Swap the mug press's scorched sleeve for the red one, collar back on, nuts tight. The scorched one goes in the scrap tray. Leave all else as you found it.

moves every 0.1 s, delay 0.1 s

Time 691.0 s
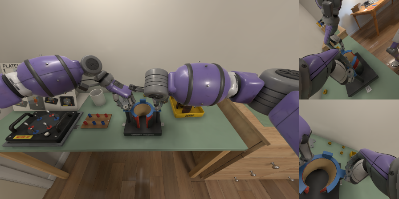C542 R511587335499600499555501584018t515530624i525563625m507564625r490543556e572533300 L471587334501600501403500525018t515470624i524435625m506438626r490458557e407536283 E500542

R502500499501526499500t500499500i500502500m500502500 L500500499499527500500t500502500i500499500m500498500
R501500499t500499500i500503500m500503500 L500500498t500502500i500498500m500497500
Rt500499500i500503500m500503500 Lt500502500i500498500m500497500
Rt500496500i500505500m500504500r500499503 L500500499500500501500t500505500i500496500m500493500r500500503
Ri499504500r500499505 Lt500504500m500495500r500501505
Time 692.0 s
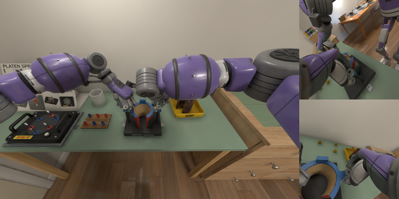C542 R511587335500600499540501592031t515524624i524570626m507570625r490540565e575525299 L471587334499600500400499510031t515476624i524430626m506430626r490460565e404536281 E500542

R500498500500449500500 L501499500501449499500e472487475
R501499500501453501500 L500500500501453499500
R501500500501457501500 L500499500500457499500
R500500500500459501500e526500484 L501500499500460500500i499500500
R500500501499458500500 L500500500500458500500e497499497
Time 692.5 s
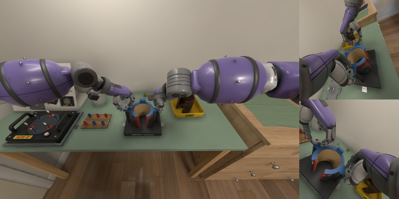C542 R511587335500600500459501591031t515524624i524570626m507570625r490540566e593525291 L471587334499600500426499432031t515476624i524430626m506430626r490460566e395530272 E500542

R501500501500458500500 L500500500500457499500
R500500501500460501500 L500500501500459499500
R500500501500461501500 L501499501501460500500
R500499501500463501500 L500499501501462501500e518500518
R500500501500460500500e493527506 L500500501500460500500
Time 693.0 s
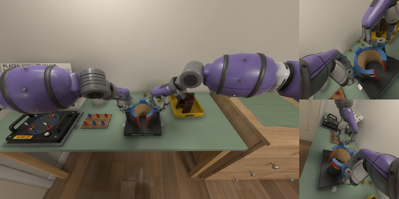C542 R511587335501600499408501540031t515524624i524570626m507570625r490540566e596526289 L471587334500600500492500400031t515476624i523430626m506430626r490460566e400532277 E500542

R500500501500455500500e485539510 L500500501500456500500
R500502500500453500500t500504500i500495500m500497500 L500501501499453500500t500496500i500504500m500505500
R500500500500447500500t500505500i500494500m500495500 L500500500499448501500t500495500i500506500m500506500e543503528
R499499500500451500500t500505500i500494500 L500500500500452501500t500495500e542494524
R499499500500472501500t500505500i500496500m500495500 L500500500500472501500t500495500i500505500m500504500
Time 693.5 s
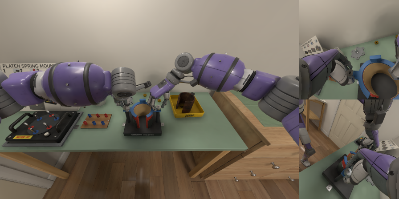C542 R511587335500600499411500455022t515528624i524564626m507565625r490540566e581538297 L471587334500600500571500429023t515473625i523435626m506435626r490460566e418532291 E500542

R500500500501491500500t500507498i499496499m500498499 Lt501494499i500503499m500503499
Rt501520494i498490497m499492497r500500498 L500500499499498500500t502481494i499508497m499508496r500500497
R500501500500507499500t502524491i498488495m499490495r500500497 L500500500499506500500t503472489i498512495m499512494
R500501501500528499500t502521492i499489496m499491496 L500501501500528500500t502480493i499508497m499508496r500500497e479493489
R500500501500546499500t502522492i498488496m500490496r500500497 L499500500500546500500t503476491i499510496m500509496r500500497
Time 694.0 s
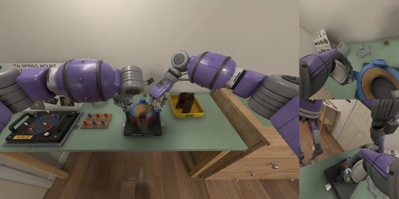C542 R511587335501600500407500463017t515531624i524562625m506563624r490540563e583538296 L471587334500600500565500424017t515471624i523438625m506439624r490460563e416530290 E500542

R500500501501551500500t502523492i498487496m500489496r500500497 L499500500500551500500t503473490i499512496m500510496r500500497
R500500501501549501500t502526490i497486495m500488495 L500500501500550500500
R500500501500545501500r500500497e521483487 L500500501500546499500t502473490i498515495m500512495r500499497
R500500501500542501500t502524491i498488496m499489496 L500500501500543499500t501474490i498514495m500511495
R500500501500541500500t502522492i498489496m499490496r500501497e506494496 L500500501500542499500t501475491i498513496m500510496r500499497
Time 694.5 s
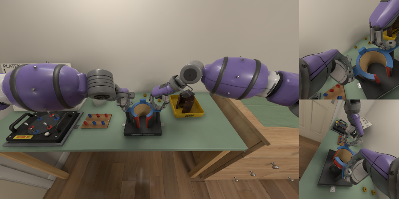C542 R511587335501600500412501547017t515530624i524562625m507563624r490540559e597531289 L471587334499600500483499401016t515470624i524438625m507439624r490459559e399530276 E500542

R500500501500541500500t502521493i498490497m499491497 L500500500500541500500t501477492i497512496m499509496r500499497
R500500501500542500500t502519494i498490497r500501498 L500500500500541500500t501479493i497511497m499508497
R500500501500542501500t502518494i499491497m499492497r500501499 L500500500500542500500t501482494i498510497m499507497r500499499
R500500501500541501500t502517495 L500500500500541500500t501483495r500499499
R501500501500541500500t502516495i499492497m500493497r500501499e474500516 L500500500500540500500t501484495i499510497m500507498
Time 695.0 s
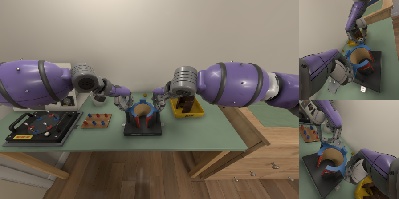C542 R511587335499600499468500595017t515530624i524562625m506563625r490542556e593533291 L471587334499600500420499440017t515470624i524437625m506438624r490457556e395530272 E500542

R500500501500545499500i498492498 L500500500500544500500t501485496e512518512
R501500501500550500500i498493498 L500500500500550500500i498509497m500506498
R501500501500554500500t501509498i499496499m500496499e455505519 L500501500500554500500t500492498i499505499m500504499
R500501500499555499500t500501500i500499500m499500500e452494517 L500501500500555500500t500499500i500501500m500500499
R500500500500536499500t500499500i501501500m499501500e466487511 L500500499500537500500t500501500i500499500m500499500
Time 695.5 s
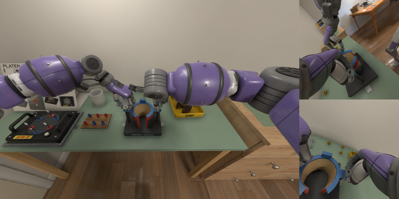C542 R511587335499600500557501582019t515529624i524562625m506563625r490543556e571533301 L471587334500600500404500527018t515471624i524436626m506438625r490457555e408537284 E500542

R501500500500491499500t500499500i500502500m500502500 L499500500500492500500t500502500i500499500m500498500
R501500499500458500500t501499500i500503500m500502500e535491489 L499500499500459501500i500498500m500498500
R501499499500447500500t500498500i500504500m500503500 L499499499500447501500t500503500i500498500m500497500
R500500500500448500500t500497499i500506500m500504500r500499504e543495481 L500500500501448500500t500504500i500495500m500495500r500501503
R500500500500452501500t500497500r500498506 L500500501501452499500i500496500r500503506
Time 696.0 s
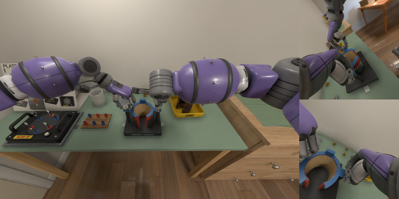C542 R511587335501600499504501600026t515526624i524566625m506567625r490542556e584529296 L470587334498600500404498471026t515474624i524433626m506433625r490457556e398535275 E500542

R500499500500454501500m500503501r500498508 L501499500501455499500r500503507
R500500499500456501500e525497484 L501500499500458500500r500502506
R500500500500457501500r500500504 L501500499500458500500r500500505
R500499500500456501500 L500500500501456499500
R500499501500457501500r500500502 L500499501501457499500
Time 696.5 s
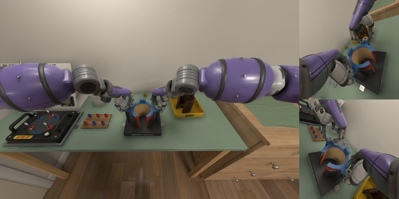C542 R511588335501600499430502572031t515523625i524569625m506570626r490541565e596527289 L471587333499600500454499411031t514476624i524430626m506430625r490460565e396532273 E500542

R500499501501458501500 L500499501501458500500
R500499501501458501500 L501500501500458500500
R500500501500456501500e488526508 L501500501500456500500
R500500500500452501500t500503500i500498500m500498500 L500500501500453500500t500498500i500503500m500502500
R500501500500448500500t500506500i500495500m500495500 L500501500500448500500t500495500i500506500m500505500e541503528
